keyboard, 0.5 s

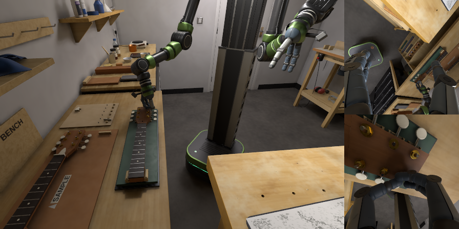R -146 507 821, -7 99 12, -57 -13 81, 0, tips 0 -7 128, 12 -3 126, -12 10 132. L 403 208 624, -24 96 -17, -78 -29 -56, 126, tips 0 75 145, 12 -74 147, -12 -74 147. Base. Camera 557, -1 56 83, 100 2 0

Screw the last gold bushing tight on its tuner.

R> w1 e19 thumb 0 3 -2 index 0 -2 0 middle 0 4 11 L> s1
